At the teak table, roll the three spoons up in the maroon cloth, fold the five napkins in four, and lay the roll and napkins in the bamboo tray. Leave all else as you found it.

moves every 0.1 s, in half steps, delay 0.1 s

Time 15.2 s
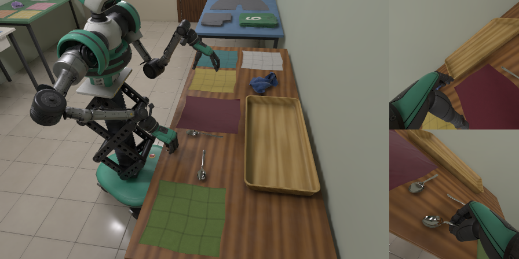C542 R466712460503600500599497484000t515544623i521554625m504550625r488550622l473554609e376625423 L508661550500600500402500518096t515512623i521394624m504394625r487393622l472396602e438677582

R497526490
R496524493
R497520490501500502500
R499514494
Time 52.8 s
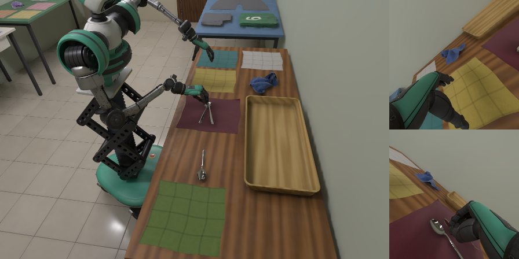C542 R506710548547588501588453502000t515540624i521553625m504553625r487557621l473550610e400688489 L506690631500600500401500516096t515512623i521394624m504394625r487393622l472396602e416607676

R508498528500518496500t501511496i500492497
R505500522499516498500t501508497i500494498r500501501e517494536
R505498518499512498500e521492523
R504498512499508498500i499494498e521494509
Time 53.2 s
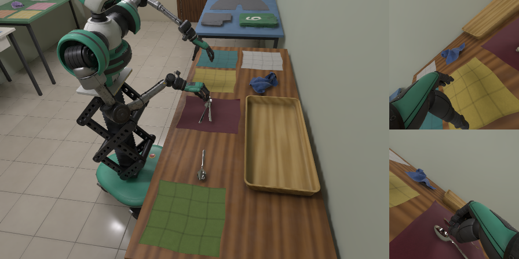C542 R508710554549587495586451490000t516539624i522553625m504553625r487558621l473550610e403687498 L506690631500600500401500516096t515512623i521394624m504394625r487393622l472396602e416607676

R501500506m500497499r500499500e515496503
R501500502500502500500e509498500
hold
Rr500499500
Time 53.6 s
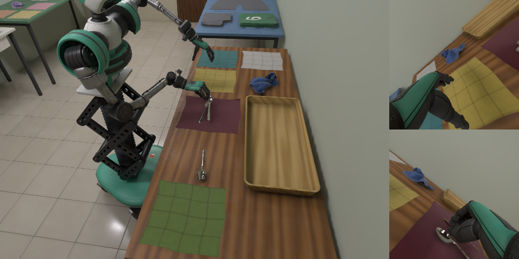C542 R509710555550586492585450486000t516539624i521552625m504553626r487558621l473550610e406686499 L506690631500600500401500516096t515512623i521394624m504394625r487393622l472396602e416607676

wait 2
R499502498500502500500
R497504499
R497506499499504498500
R498510501499506498500e510496502
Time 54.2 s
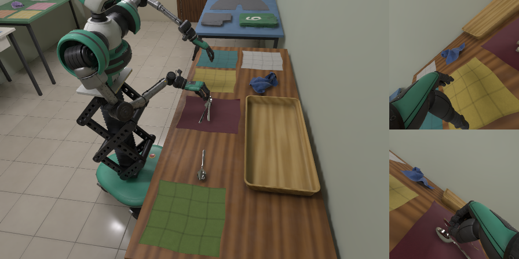C542 R509710555549587492585450485000t516539624i521553625m504553626r487557621l473550610e406686499 L506690631500600500401500516096t515512623i521394624m504394625r487393622l472396602e416607676

R497514499499510498500e513494500
R497514499499510498500e514494502
R497516499499510498500t501508498r500499500e511496503
R499514498499510498500m500497498e512496505
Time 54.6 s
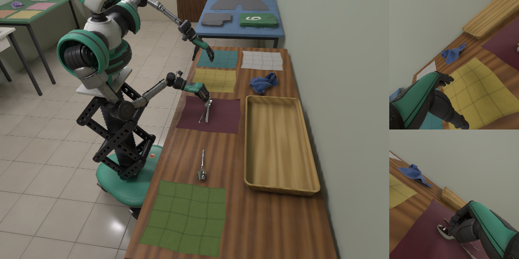C542 R508713555550586489584449481000t516539624i521553625m504553626r487557621l473550610e408685500 L506690631500600500401500516096t515512623i521394624m504394625r487393622l472396602e416607676

R497514499499510498500e512496505
R497512499499510498500r500499500e513494504
R497510499499508498500e513494500
R499508498e512494498
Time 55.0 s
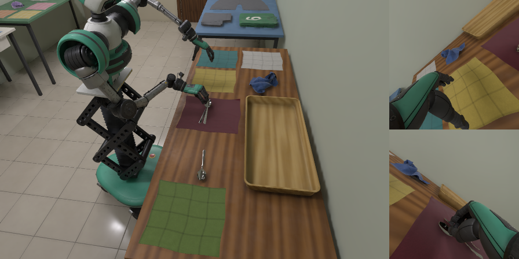C542 R508716555550585485581447475000t516539624i521552625m504553625r487556621l473550610e411685501 L506690631500600500401500516096t515512623i521394624m504394625r487393622l472396602e416607676

R499504498500502500500e507496496
hold
hold
Rt500505498i499497499m500498499r500499500
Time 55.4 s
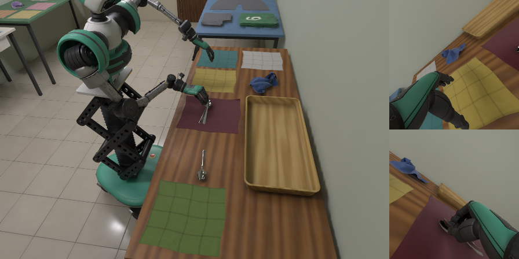C542 R508717554550585483581447474000t516539624i521552625m504553625r487555622l473550610e412684500 L506690631500600500401500516096t515512623i521394624m504394625r487393622l472396602e416607676

Rt500501500i500499500m500499500r500499500e507498496
Rt500499500i500501500m500501500r500501500l500501500
Rt500499500i500502500m500502500r500502500l500502500
Rt500499500
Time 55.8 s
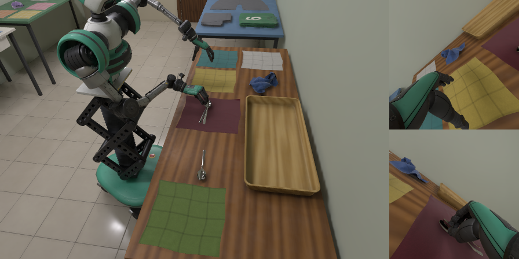C542 R508717554550585483581447474001t515537625i521553625m504554626r487556622l473550610e413683500 L506690631500600500401500516096t515512623i521394624m504394625r487393622l472396602e416607676

Ri500501500r500501500
Rt500498500i500503500m500503500r500501500l500503500
Rt500499500i500503500r500501500l500507500
Ri500503500l500506500
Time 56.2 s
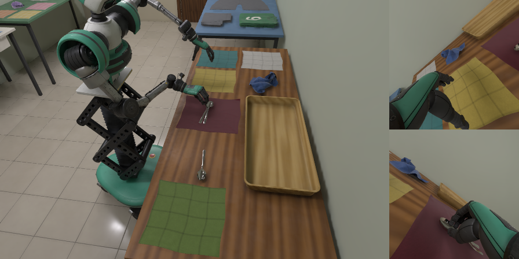C542 R508717554550585483581447474005t515536625i521555625m504556625r487557622l473553610e413683500 L506690631500600500401500516096t515512623i521394624m504394625r487393622l472396602e416607676

Rl500506500
Rt500498500i500503500m500502500r500502500l500506500
hold
hold
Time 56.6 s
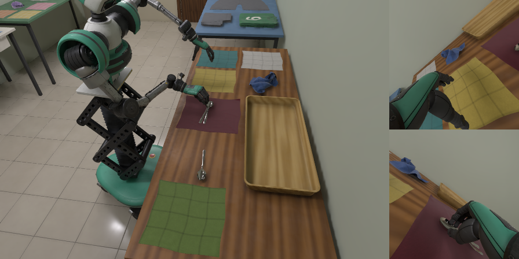C542 R508717554550585483581447474009t515535625i521559625m504559625r487559622l473561610e413683500 L506690631500600500401500516096t515512623i521394624m504394625r487393622l472396602e416607676

hold
Rt500498500i500502500m500502500r500502500l500502500
R498498501
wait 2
R499498498t500498500i500502500m500502500r500502500l500502500
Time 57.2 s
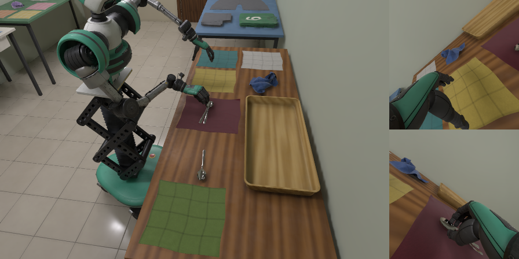C542 R507717554550585483581447474014t515532625i521562625m504561626r487562622l473564610e413683500 L506690631500600500401500516096t515512623i521394624m504394625r487393622l472396602e416607676

hold
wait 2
R500498500t500499500i500501500m500501500r500501500
R498494501
R498490501501500502500t500498500i500502500m500502500r500502500l500501500
